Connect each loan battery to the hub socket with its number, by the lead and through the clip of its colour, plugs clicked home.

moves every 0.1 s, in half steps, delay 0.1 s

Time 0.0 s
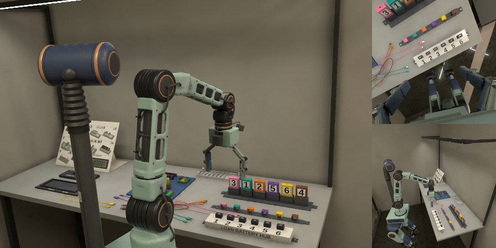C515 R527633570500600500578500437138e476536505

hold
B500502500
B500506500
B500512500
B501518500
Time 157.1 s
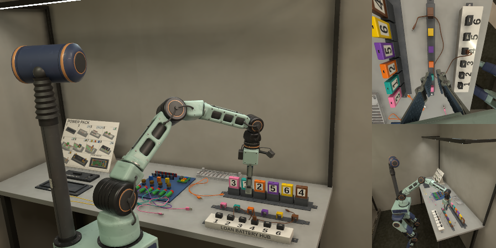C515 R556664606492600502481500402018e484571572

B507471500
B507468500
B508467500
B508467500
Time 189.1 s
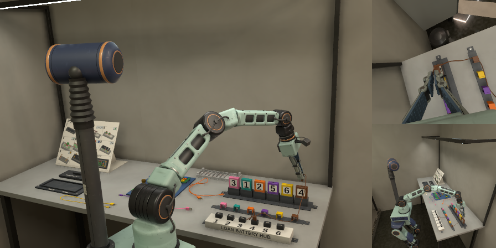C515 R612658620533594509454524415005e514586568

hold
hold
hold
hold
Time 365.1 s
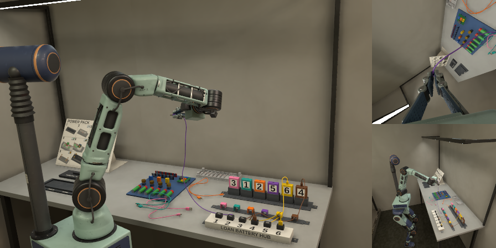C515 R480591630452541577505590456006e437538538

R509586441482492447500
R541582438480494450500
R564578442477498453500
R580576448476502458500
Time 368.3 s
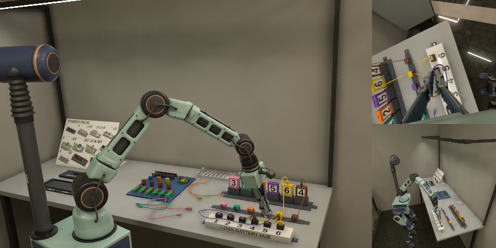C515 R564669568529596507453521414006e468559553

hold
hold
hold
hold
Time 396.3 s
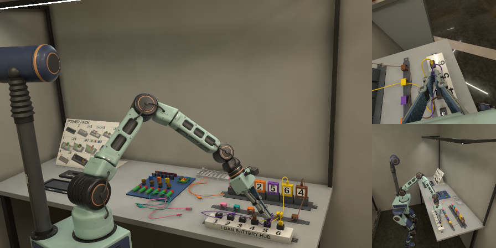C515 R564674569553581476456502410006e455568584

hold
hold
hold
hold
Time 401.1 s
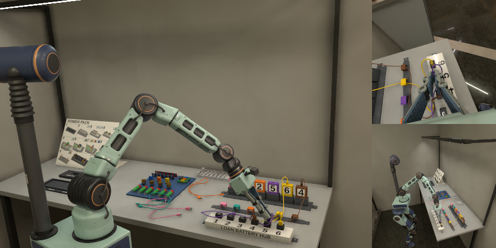C515 R564674569553581476456502410006e455568584

hold
R503502500
R504502498499500502500
R507502498498500499500
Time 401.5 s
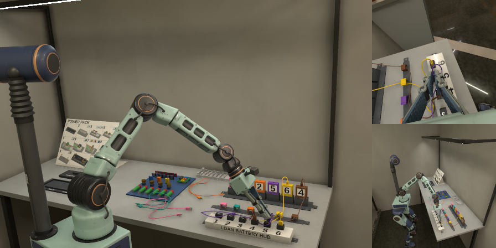C515 R564674569553581475456502410006e456568584

R507502498497500495500
R504504498493500486500
R500506500489500479500
R500504500492500485500
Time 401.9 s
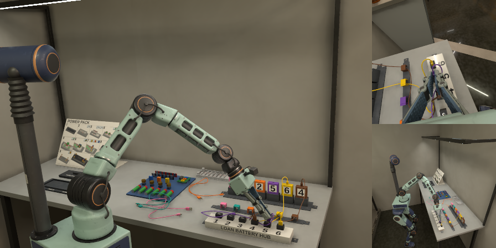C515 R564674569558577473456501410006e451572591

hold
hold
hold
hold
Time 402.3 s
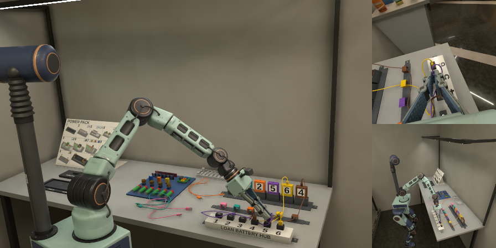C515 R564675569561574471456501410006e450574593

hold
hold
hold
hold
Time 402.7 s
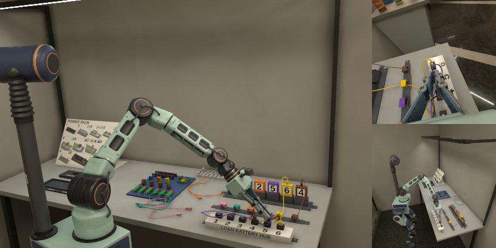C515 R564675569561574471456501410006e450574593

hold
hold
R500506500495502488500
R496508502490502478500
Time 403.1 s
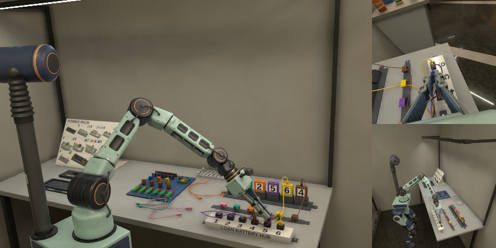C515 R564675569561573471456501410006e447576596

R493510505486500474500
R493510505487500475500
R495510503490500481500
R496508502494500489500
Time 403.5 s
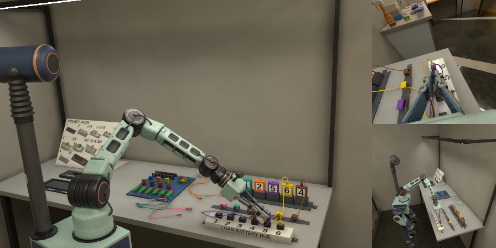C515 R562676570574557464455501410006e435595611

R500508500498500499500
R501508498503500505500
hold
hold
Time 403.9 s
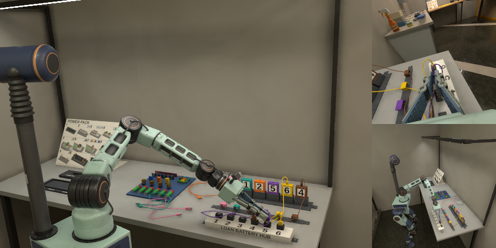C515 R562676570575555464455502411006e435594611

hold
hold
hold
hold
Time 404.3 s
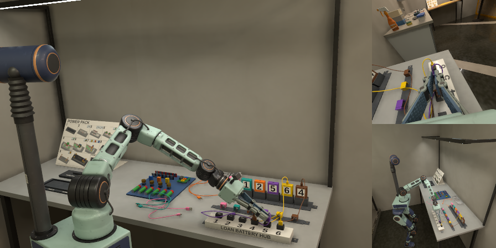C515 R562676570575556464455502411006e435595611

hold
hold
hold
hold
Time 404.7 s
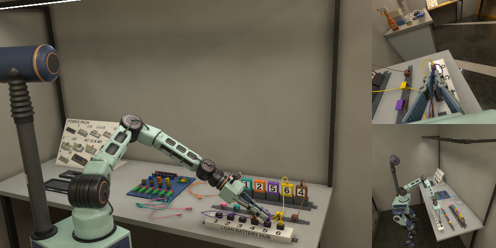C515 R562676570575556464455502411006e435595611

R503508500503500508500
R504508498505500512500
R500510500500498503500
R499514502497498492500
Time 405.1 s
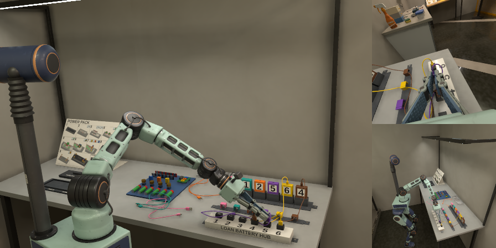C515 R562676570572559465455502410006e437591609

R500514500498500499500
R504512498505500510500
R504512498503500508500
R503512500500500500500
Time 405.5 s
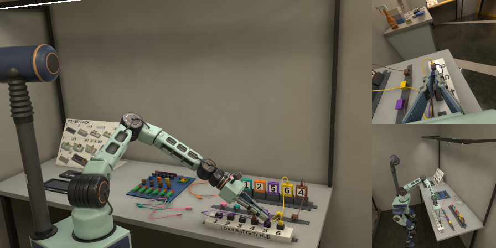C515 R562676570573559465456502410006e437591609

hold
R503512500
hold
hold
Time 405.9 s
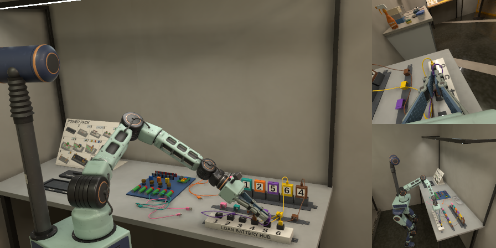C515 R562676570574558465456502410006e437592609

hold
hold
hold
hold
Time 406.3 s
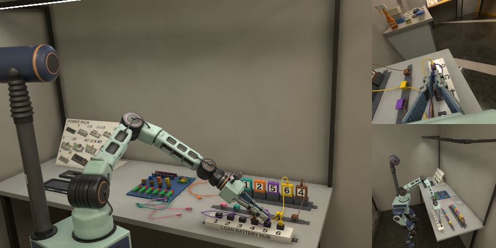C515 R562676570574558465456502410006e437592609

hold
hold
hold
R500506500502500501510
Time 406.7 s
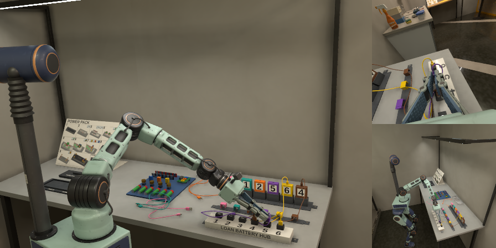C515 R562676570574558465456502410006e437592609

R500502500502500504508
R501500498507500514500
R501496498511500523500
R504496498513500527500
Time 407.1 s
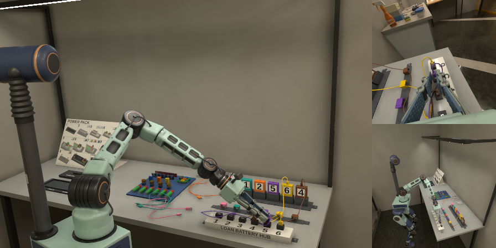C515 R562677570569564466455502411014e442582603

R504496501513500527500
R503496500513500527500
R503494500513498525500
R503496500508498515500
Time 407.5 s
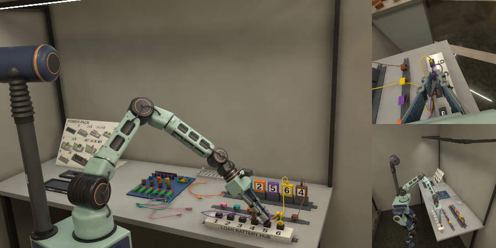C515 R563676570555579473455501411014e454569586

hold
hold
R500500500500500500486
hold
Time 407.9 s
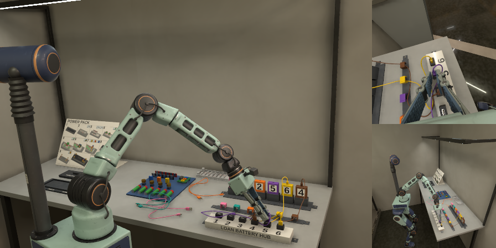C515 R563675570552582476456501410014e455568584

hold
hold
hold
hold
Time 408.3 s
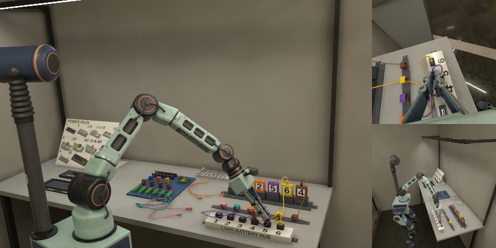C515 R563675570552582476456501410006e455568584

hold
hold
hold
hold
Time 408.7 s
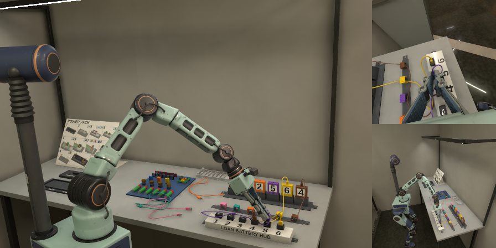C515 R563675570552582475456501410006e455568584

hold
hold
hold
hold
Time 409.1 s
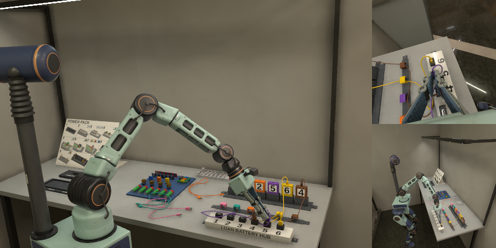C515 R563675570552582475456501410006e455568584

hold
R500506500
R500512500500502500500
R500516500
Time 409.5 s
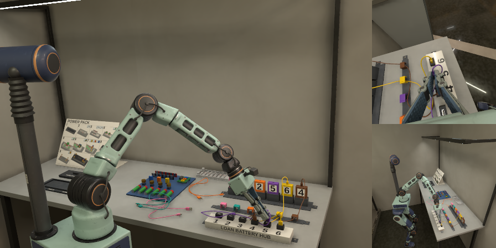C515 R563675570552582475456501410006e455569585

R500522500
R500526500
R500530500
R500536500502500504500
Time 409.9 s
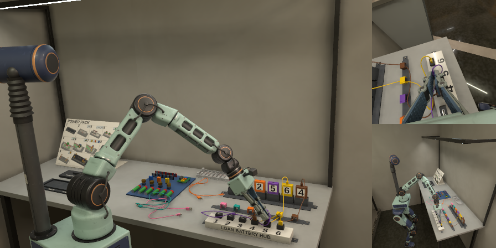C515 R563676570553581475455501411006e455569586

R501538498503500505500
R504534498505500512500
R504530498507500517500
R507530498508500518500
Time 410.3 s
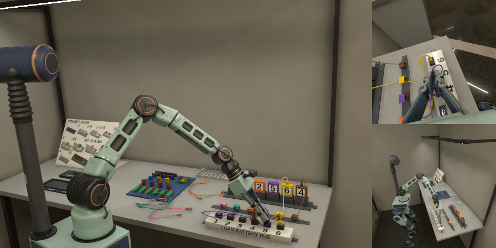C515 R563677570550583476455502411006e458568582

R507528498507500517500
R504530498500500506500
R500530500495500490500
R499532502490500484500
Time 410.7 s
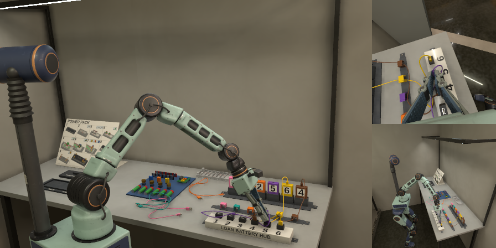C515 R563677570547586478455502411006e458568582

R500530500491500486500
R500530500492500491500
R500530500495500496500
R503528500502498507500
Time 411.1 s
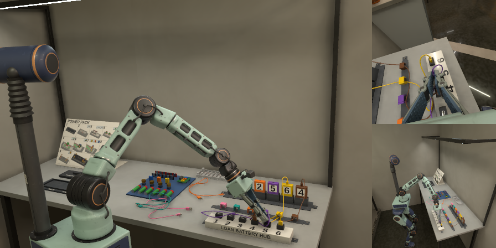C515 R563678570557577473455502411006e452573591

R504526498508498518500
R504526498507500517500
R503524500
R503518500
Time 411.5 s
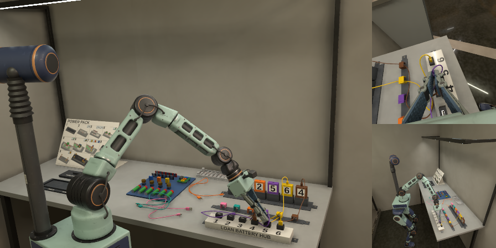C515 R563677570552581475455502411006e456570586

R502512501
R502506501500500503500
R500502500
hold
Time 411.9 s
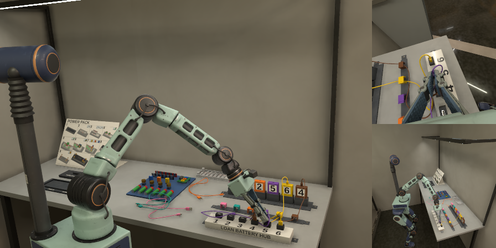C515 R563677570552582475455501411006e455570586

hold
hold
hold
hold
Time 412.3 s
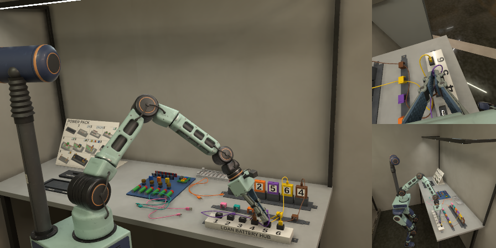C515 R563677570552582475455501411006e456570585

hold
hold
hold
hold
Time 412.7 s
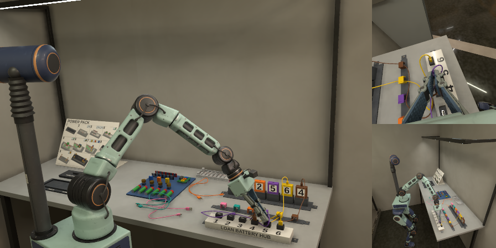C515 R563677570552582475455501411006e456570585

hold
hold
hold
hold
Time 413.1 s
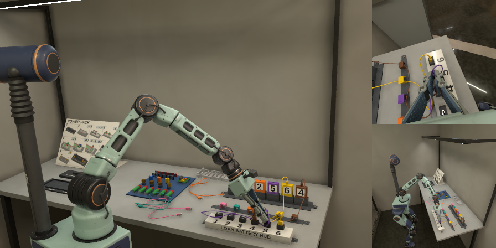C515 R563677570552582475455501411006e456570585

hold
hold
hold
hold
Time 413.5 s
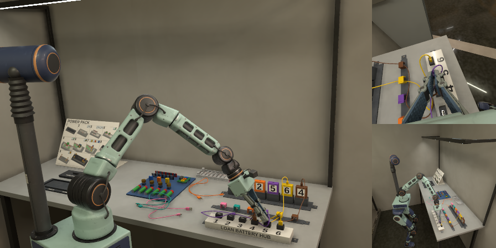C515 R563677570552582475455501411006e456570585

hold
hold
hold
hold
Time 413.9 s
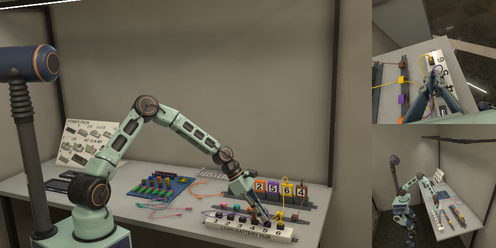C515 R563677570552582475455501411006e456570585

hold
hold
hold
hold
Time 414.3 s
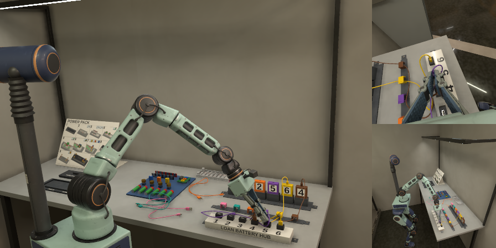C515 R563677570552582475455501411006e456570585

hold
hold
hold
hold
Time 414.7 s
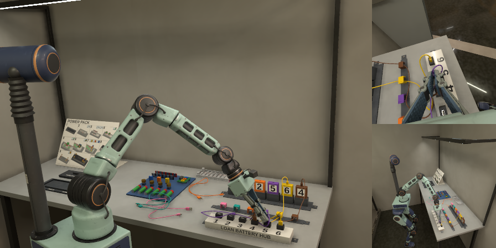C515 R563677570552582475455501411006e456570585

hold
hold
hold
hold
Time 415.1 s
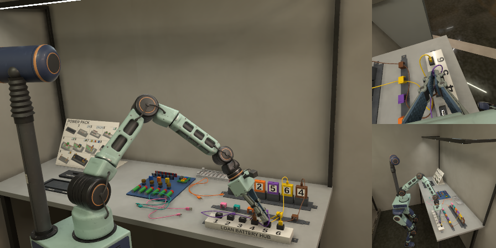C515 R563677570552582475455501411006e456570585

hold
hold
hold
hold
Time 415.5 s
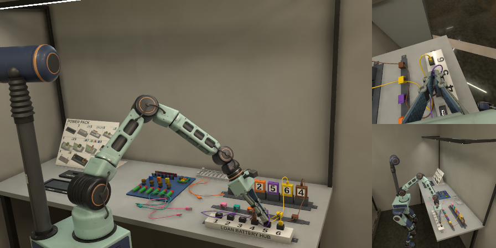C515 R563677570552582475455501411006e456570585

hold
hold
hold
hold
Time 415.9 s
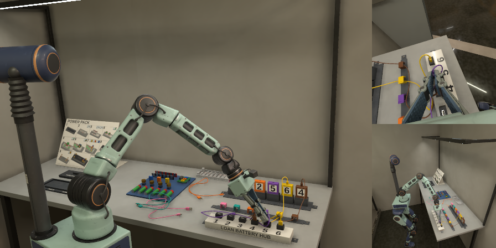C515 R563677570552582475455501411006e456570585

hold
hold
hold
hold
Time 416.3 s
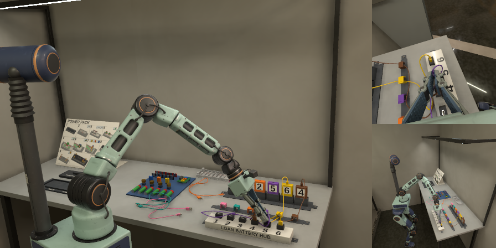C515 R563677570552582475455501411006e456570585

hold
hold
hold
hold
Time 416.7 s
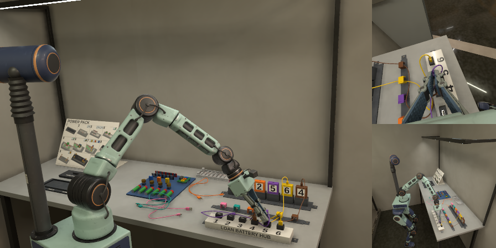C515 R563677570552582475455501411006e456570585

hold
hold
hold
hold
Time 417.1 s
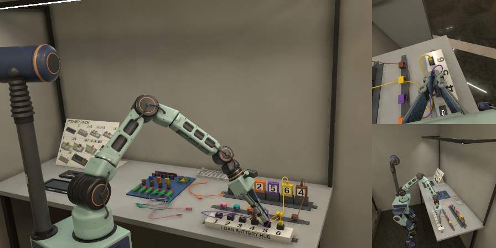C515 R563677570552582475455501411006e456570585

hold
hold
hold
hold
